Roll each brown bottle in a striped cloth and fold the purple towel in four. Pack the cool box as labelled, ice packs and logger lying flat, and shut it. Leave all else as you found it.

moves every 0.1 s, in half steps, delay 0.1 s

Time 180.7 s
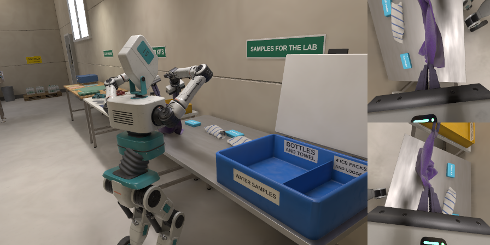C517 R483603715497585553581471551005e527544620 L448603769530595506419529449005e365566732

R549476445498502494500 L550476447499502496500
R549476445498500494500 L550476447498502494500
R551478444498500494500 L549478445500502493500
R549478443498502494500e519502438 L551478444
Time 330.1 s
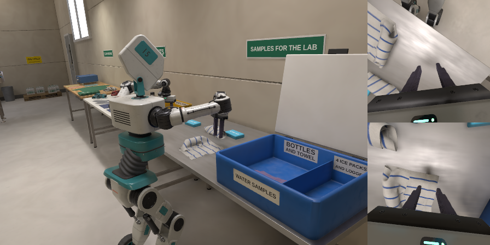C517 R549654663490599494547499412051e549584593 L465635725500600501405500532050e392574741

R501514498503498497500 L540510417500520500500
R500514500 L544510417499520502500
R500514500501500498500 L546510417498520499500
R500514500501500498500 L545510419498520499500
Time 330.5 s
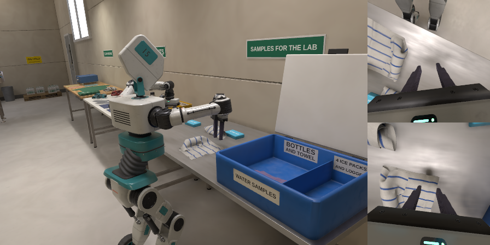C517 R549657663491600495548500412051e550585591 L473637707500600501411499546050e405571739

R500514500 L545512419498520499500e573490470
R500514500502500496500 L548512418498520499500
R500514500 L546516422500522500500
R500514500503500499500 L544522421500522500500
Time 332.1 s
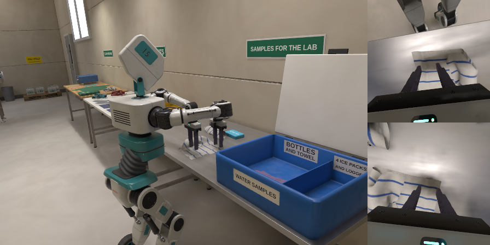C517 R549670663498600499548500412051e550590590 L509665645499600501450499586050e459585699

R500510500501500498500 L508528492
R500508500 L503518497
R500506500501500498500 L501510498e498514504
L500506500e498516506
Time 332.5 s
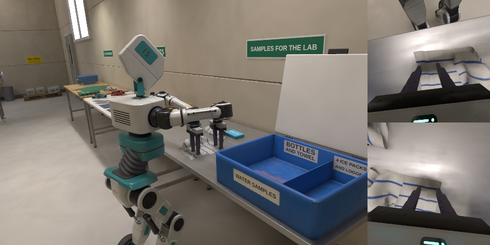C517 R549672663499600500548500412051e550591589 L510671643500600500451500587050e460589697

R500502500 Le498510504
hold
hold
hold
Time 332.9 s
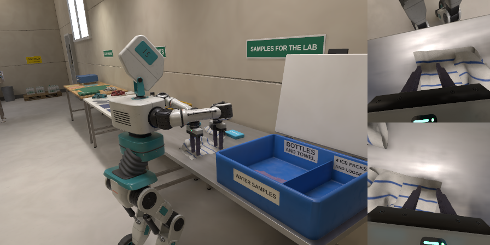C517 R549672663500600500548500412051e550592589 L510672643500600500451500587050e460592697

R500508500 L500508500
R500516500 L500516500
R500516500 L500516500
R500510500 L500510500
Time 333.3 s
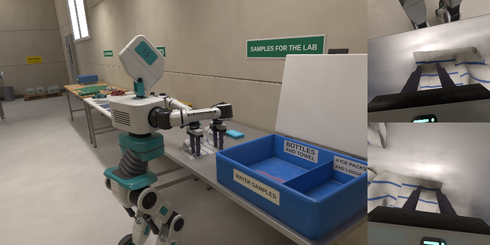C517 R549674663500600500548500412051e550592589 L510674643500600500451500587050e460593697

R500506500 L500506500
R500506500500498500497 L500506500
R500506500500498500509
hold
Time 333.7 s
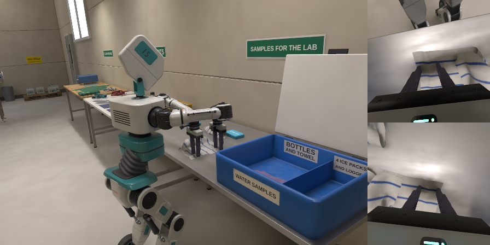C517 R549675663500600500549500413051e550593590 L510675643500600500451500587050e460593697

hold
hold
hold
hold
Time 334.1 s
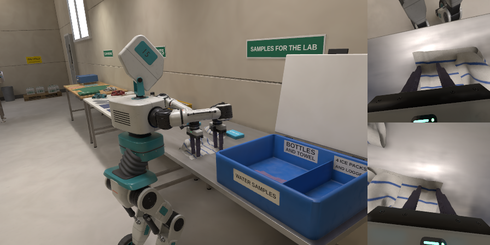C517 R549675663501600500549500413050e550593590 L510675643500600500451500587050e460593697

hold
R500506500500500500497 L500506500500500500497
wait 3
R498506499499500502497
L500506500502500501497
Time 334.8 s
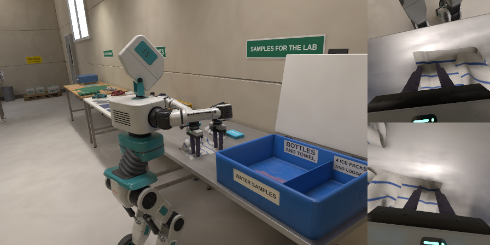C517 R549675663501600500549500413044e550593590 L511675643500600500451500587048e460593697

R500506500500500500497
L500506500500500500497
R501506498499500502497
L499506502499500502497
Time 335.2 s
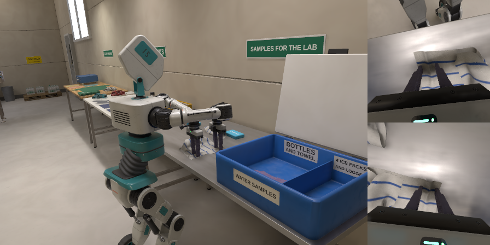C517 R549675663501600500549500413039e550593590 L511675643501600500451500587042e460593697

R499506497500500500497
L500506500502500501497
R500506500500500500497
L499506502500500500497
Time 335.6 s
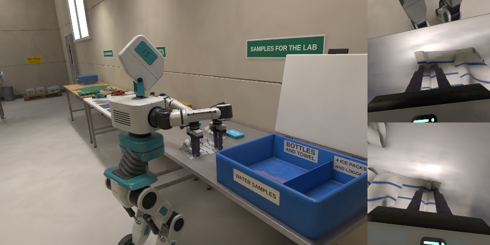C517 R549675663501600500549500413033e550593590 L511675643500600500451500587036e460593697

R500506500499500502497
L499506502500500500497
R501506498500500500497
L500506500501500503497
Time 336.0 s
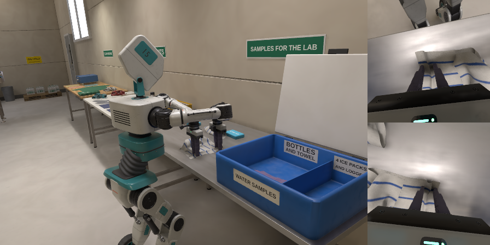C517 R549675663500600500549500413028e550593590 L511675643501600500451501587031e460593697

R501506498500500500497
L500506500500500500497
R501506498499500502497
L499506502500500500497
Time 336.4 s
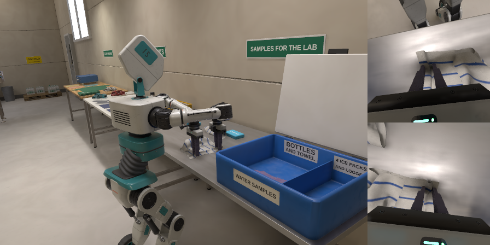C517 R549675663500600500549500413022e550593590 L511675643500600500451501587026e460593697

R500506500500500500497
L499506502502500501497
R498506499500500500497
L500506500499500502497
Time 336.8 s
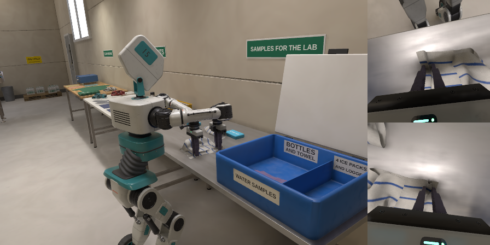C517 R549675663500600500549500413017e550593590 L511675643501600500451500587020e460593697

R501506498500500500497
L499506502500500500497
R501506498499500502497
L499506502502500501497
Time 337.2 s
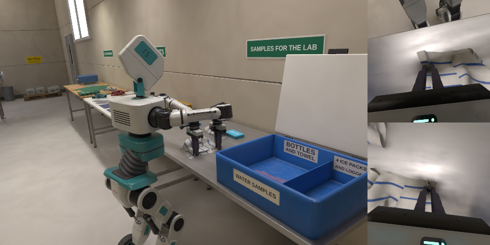C517 R549675663501600500549500413012e550593590 L511675643501600499451501587015e460593697

R500506500500500500497
L500506500500500500497
R501506498500500500497
L499506502499500502497
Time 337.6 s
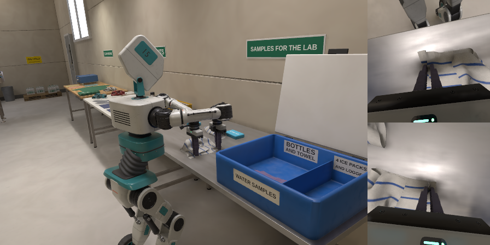C517 R549675663500600500549500413005e550593590 L511675643501600500451501587011e460593697

R501506498499500502497
hold
L500506500502500501497
hold
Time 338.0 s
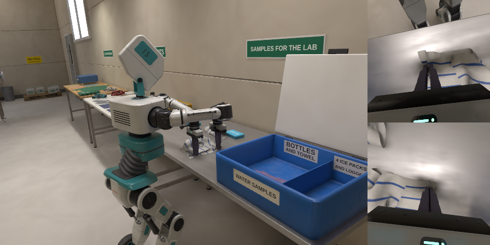C517 R549675663500600500549500413003e550593590 L511675643500600500451500587004e460593697

hold
R500506500500500500507
hold
hold
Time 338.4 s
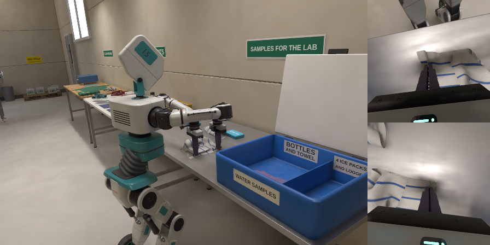C517 R549675663500600500549500413003e550593590 L511675643500600500451500587003e460593697

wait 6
R498498499500500500492 L497496501500500500497
R497486503 L497486503
R494470508e498478510 L497472507
R493460512e498478510 L493462510
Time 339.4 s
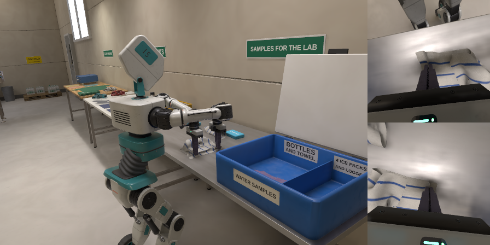C517 R549674664500600500549500413003e550592589 L510674643500600500451500587003e460592697

R491460516500498500500e497480512 L492458514500498500500
R489464517e497486518 L492462514
R489470515498498499500e496486514 L493470512
R492476514 L493478510
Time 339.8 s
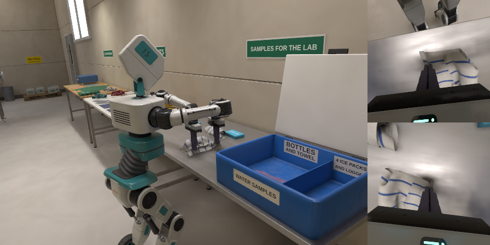C517 R547665667500600500549500413003e550588592 L509665646500600500451500587002e458587701

R494486508 L495486507500498500500
R498492506 L497492503
hold
hold
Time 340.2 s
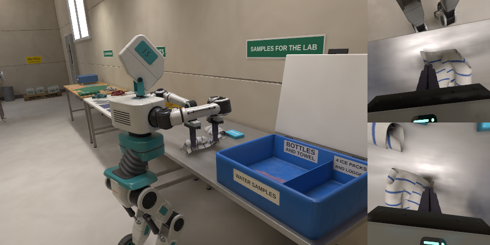C517 R545662669500600500550500413003e549586594 L508662647500600500450500586002e457585702

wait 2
R494494508504500502500 L494494508501500503500
R488486519506500502500 L488486519503500503500
R481476529507500505500 L483476530506500502500
R476470536508500506500 L478470536507500503500
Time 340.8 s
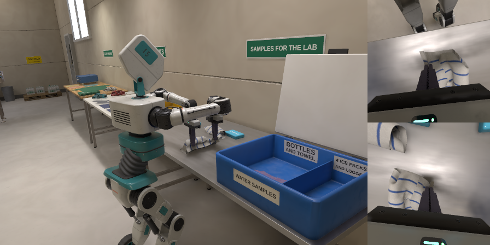C517 R544660671499600502550502413003e549586595 L506660649499600501450499586002e456584703

R475470539510500507500 L475470539508500506500
R474472541510500507500 L473472538508500506500
R474474541510500507500 L474474541508500506500
R473478543511500505500 L473478543508500506500
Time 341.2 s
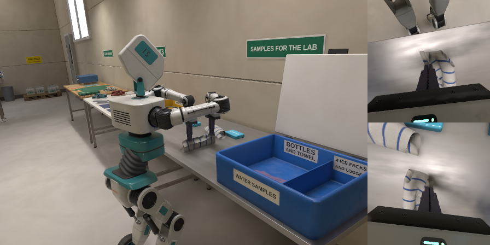C517 R539654679495599509550510414003e548585598 L501654657497600507450492586002e453579708

R472486545511500505500 L472486545508500506500
R472494547510500507500 L470492546510500507500
R469500548510500507500 L469500548510500507500
R470504546512500507500 L472504547510500507500
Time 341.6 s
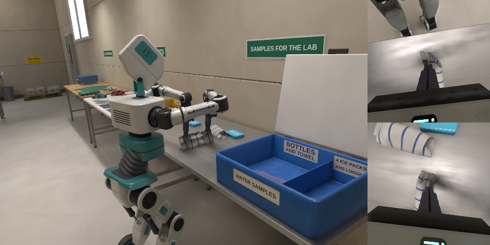C517 R533650689491598516549519415003e547585603 L495650667493599513450485586002e449576713

R472512545512500507500 L472512547512500507500
R473520543512500507500 L473520543512500507500
R475526539511500505500 L475528539510500507500
R479532534511500505500 L477532534510500507500
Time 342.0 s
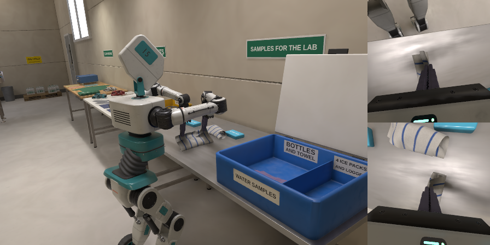C517 R527653699486596524548528417003e546588608 L489653677488597521452476584002e445576716

R484540528511500505500 L481538529510500507500
R486544522508500506500 L486542522508500506500
R489538515 L492540514506500502500
R494530508504500502500 L494530508504500502500
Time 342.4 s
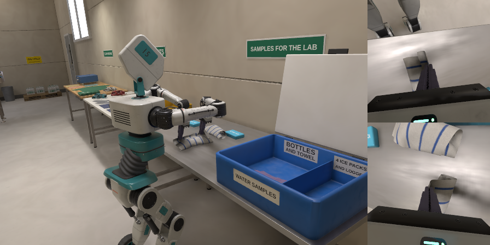C517 R523661705482593531547536419003e545594610 L485661684484595528453467582003e445579718

R498520504 L496520505
R499510502502500501500 L499512502
R499504502
hold
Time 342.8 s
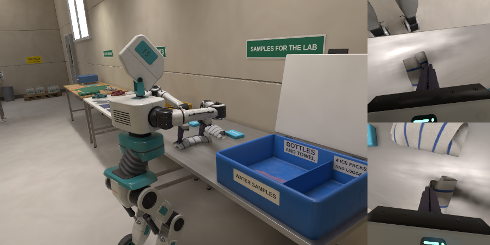C517 R522666707481593533546538420003e545597610 L484666685483594530453466581002e446582718

hold
hold
hold
hold
R499506502498500499500 L498506504498500499500
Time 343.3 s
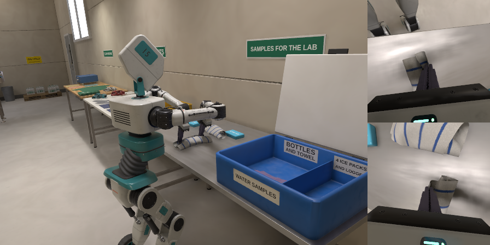C517 R522666707481593532546538420003e545597611 L484666685483594529453466581002e446582718

R496512505496500498500 L495512507496500498500
R495516507497500497500 L495514507496500498500
R497512507497500497500 L496514505496500498500
R498506504 L497508503
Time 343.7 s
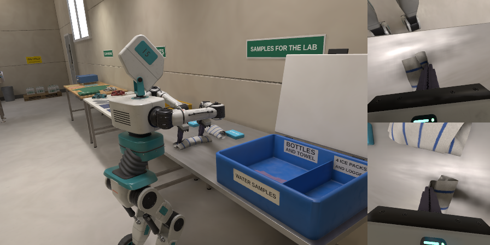C517 R521668708483594530547535419003e543597614 L483668686484595527453469582002e444583720

R499502502
hold
R500500500
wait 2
R498502506500500500527 L498502506498500499528
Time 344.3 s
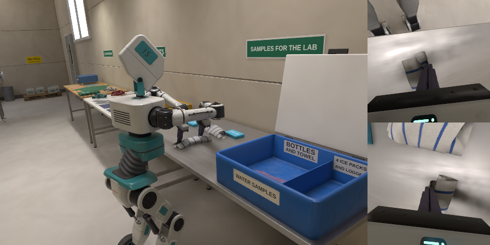C517 R521669708483594530547534419003e543598614 L483669686484595527453469582002e444583720

R493502512 L493504512497500497500
R487504521 L487504521495500496500
R483502525 L483502525494500498500
R482502527 L481502529494500498500
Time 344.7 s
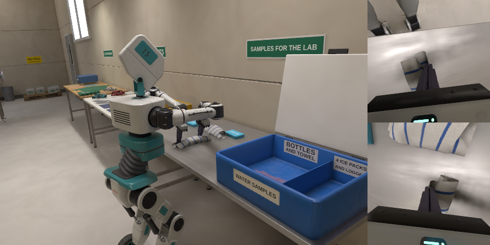C517 R519669711483594530547534419006e542598617 L482669689486596525452472583008e440584724

R482500527 L482500527
R485500524 L486500522498500499500
R490498518e489494517 L490500518498500499500
R493500510e493494510 L493500510498500499500
